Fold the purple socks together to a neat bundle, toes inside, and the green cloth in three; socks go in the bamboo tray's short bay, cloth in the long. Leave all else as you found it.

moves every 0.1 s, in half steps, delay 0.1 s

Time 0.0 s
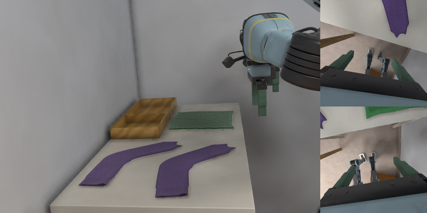C513 R598563568500600500512500599110e600541638 L566562492500600499511501599110e572519417

hold
B504501500
B514505500
B527509500
B540513500
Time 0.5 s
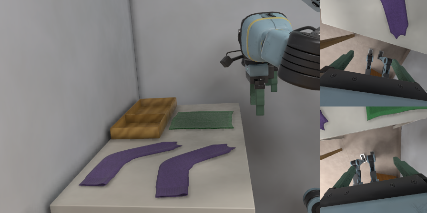C513 R595563568499600500512500599110e598541637 L563561491500600499511501599110e570519416

B550516500
B556518501
B557519501
B555518500
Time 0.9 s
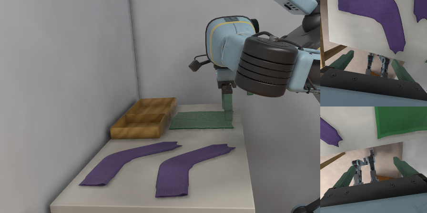C513 R571563563500600500512500599110e577541633 L540562486500600499511501599110e549519412

B550516500
B541514500
B529510500
B516505500
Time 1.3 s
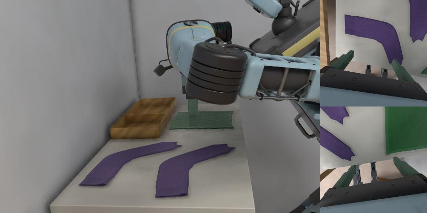C513 R549563558500600500512500599110e554541628 L518562482500600499511500599110e526519407

hold
hold
hold
hold
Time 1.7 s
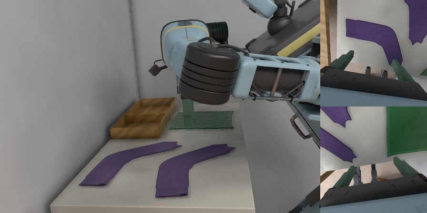C513 R548563558500600500512500599110e550541627 L516562482500600499511501599110e522519407

hold
hold
hold
R482510491500512500486e497492497 L474510498500502500486
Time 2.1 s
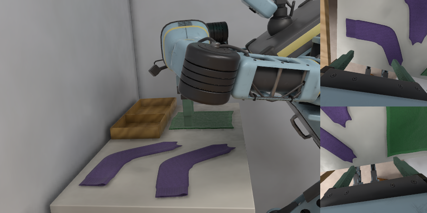C513 R548563558500600500512500599110e550541627 L516562481500600499511501599110e522519407

R460520480500524500462e492484494 L444520497500502500462
R442528471500534500500e487470487 L418530495500504500500
R431532464500542500460e484456482 L403534494500506500460
R424536462500548500500e479456475 L394538493500506500469
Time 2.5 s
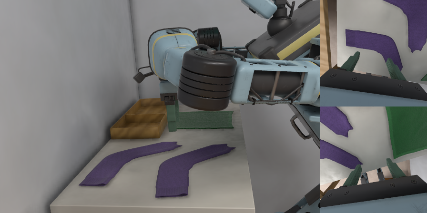C513 R538567553500600500531500595066e548538626 L503567481500600499513500599070e521522407

R422538462500550500470e472480465 L390540492501506502465
R422538461501548502500e465508459 L391542494501506502500
R422538461501548502500e467514456 L391542494501504502500
R425538459498552501500 L393538493501506502500
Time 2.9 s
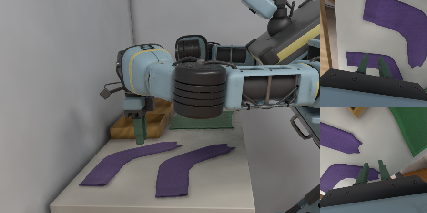C513 R521576545500600501563499577028e542533619 L479576479501600500518500598028e518528413

R429540462498552501500 L397542494501506502500
R434548465500546500500 L406550495501506502500
R441550469501540502500 L418552495
R458546476501530502500 L442546496499504503500
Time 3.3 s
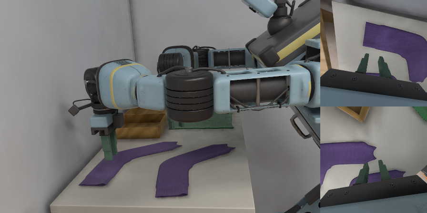C513 R506585537501600500587499550028e536537608 L458585478501600500522500598028e514532424

R474536485499522503500 L464536499
R489520493 L484520501
hold
R499500498500500500500
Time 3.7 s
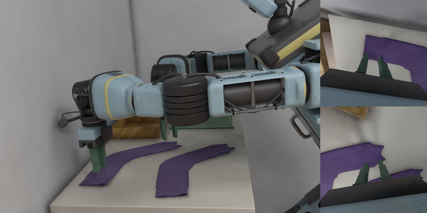C513 R501591535500600500593500538028e534541604 L451591477500600500523500597028e513536432

hold
hold
R500502500 L499502498
R501518502498502501500 L503520495502500499500
R499532503 L504538492501498497500
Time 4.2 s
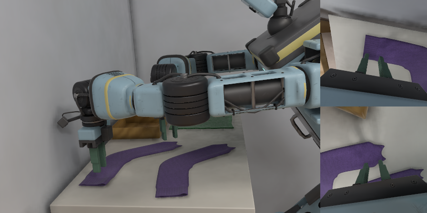C513 R501591534500600500593500537028e534541603 L451591477499600500523500597028e513536431

R499532503 L503538495
R500524500 L499526498
R500516500 L500516500
R500510500 L502510499
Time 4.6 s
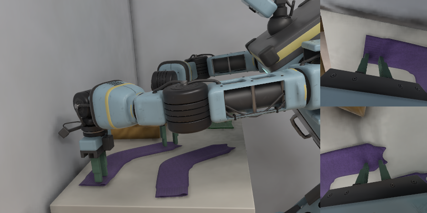C513 R501598535500600499593500537028e534545604 L452598476501600500522500598028e513540431

R500506500 L500508500
R500506500 L500508500
R500508500 L500510500
R500508500500500500497
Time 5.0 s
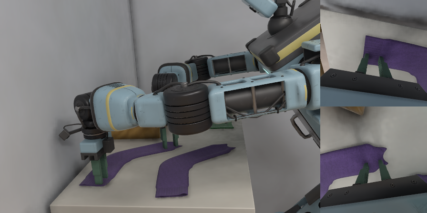C513 R501599535500600499593500537028e534546604 L452600476500600500522500598028e513541431

R500508500500500500490 L500508500
hold
R500508500501500497509
hold
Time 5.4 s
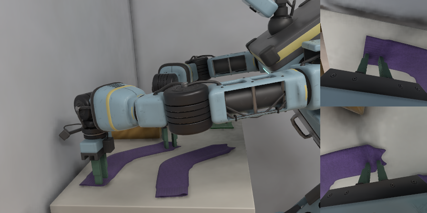C513 R501599535499600499593501537019e534546604 L452600476500600500522500598028e513541431

hold
hold
hold
R499508503500500500493 L500508500502500499493
hold
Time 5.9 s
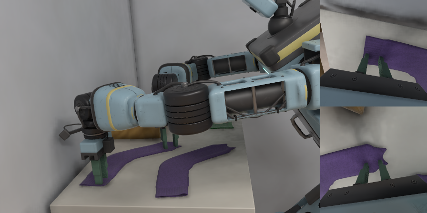C513 R501599535500600500593500537027e534546604 L452600476500600500522500598028e513541431

L500508500500500500493
R500508500501500497493
L500508500499500498493
R500508500500500500494
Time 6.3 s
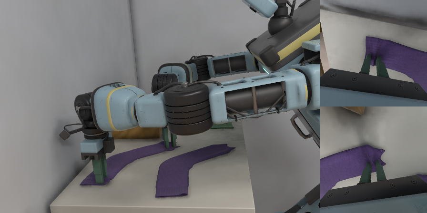C513 R500599535500600500593500537014e534546604 L452600476500600500522500598011e513541430

R501508502500500500500 L500508500502500499496
R501508502499500498497
L499508498499500498497
R501508502502500499497
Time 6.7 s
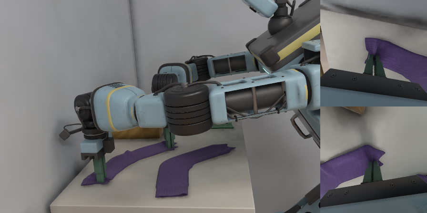C513 R500599535500600499593501537002e534546604 L452600476500600501522499597004e513541430

hold
L500508500500500500500
R500494500 L503494501
R500468500 L508468506
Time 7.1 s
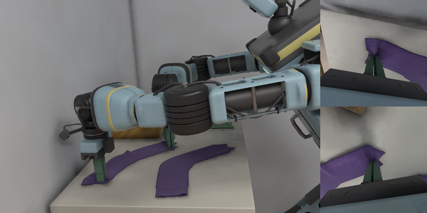C513 R501599535499600500593501537002e534546604 L452599476500600500522500598004e513541431

R499436498 L514436510
R503412497500498500500 L523412511
R514408498500494500500 L536408507500498500500
R525418500501490497500e499452504 L552414498500492500500e510456459
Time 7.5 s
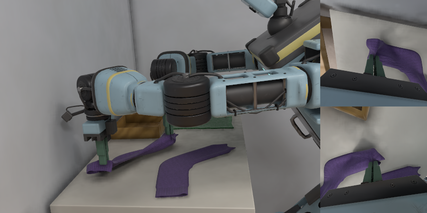C513 R501584534500600500593500538002e534540603 L456585478500600500522500598004e513536429

R536428501501486497500e503456508 L564424489500486500500e516460446
R546434499500486500500e508448512 L575432484499486498500e520468441
R544442500500486500500e511442515 L572442482501488497500
R539454502500490500500 L560454484501488497500
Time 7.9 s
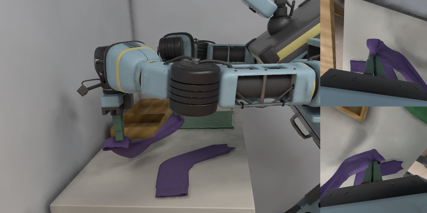C513 R510569534500600500588500547002e534530605 L470569476499600500513500599004e516527418

R525470500499494498500 L539470491499492498500
L516488497
hold
hold
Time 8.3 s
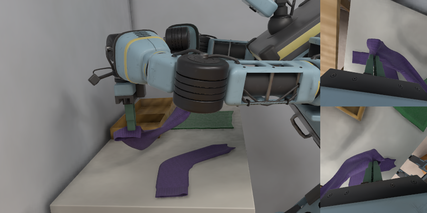C513 R514563534500600500586500550002e535524606 L477563474500600500509500600004e519524412

R500500500
hold
L500500500
hold
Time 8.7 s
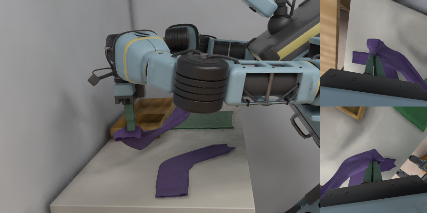C513 R514564534500600500586500550002e535524606 L477564474500600500509500600004e519524412

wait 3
R516522491500498500500 L516522491
R534544480 L532544481
R544558473 L542558474
R547562470 L545562470501498502500
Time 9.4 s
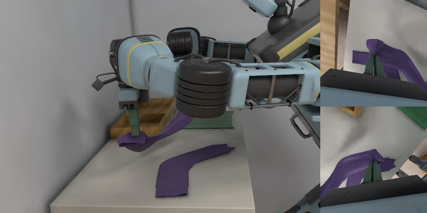C513 R517568532500600500586500551002e535527606 L481568472500600500509500600004e520527408

R548562472 L545562470
R546558472501498502500 L544558473
R544554475 L542554474e525520460
R543550477e491522480 L539552472e525516462
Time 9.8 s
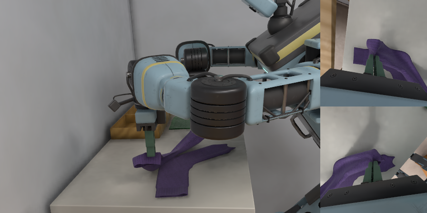C513 R526580527500600500586500551002e533534602 L489580467499600500508500600004e525534398

R542548475497500499500 L539548472
R542546475 L539548472
R541546478 L537546473
R534538482 L532538477
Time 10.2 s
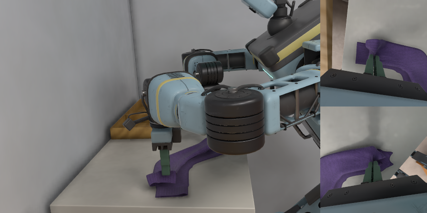C513 R537593521500600500586500551002e531539597 L499593460499600500508500600004e531538390

R522522489 L519524487
L505508496
hold
hold
